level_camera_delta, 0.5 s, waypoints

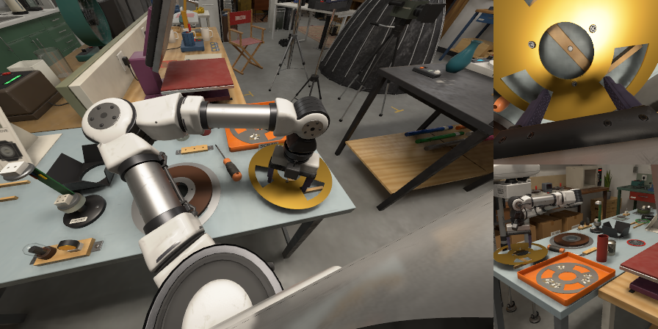R 121 411 280, -1 100 -1, 95 0 -32, 92. Base. Camera 455, 0 76 65, 100 0 0

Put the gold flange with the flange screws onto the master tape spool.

R431468487500500500490 B500500500
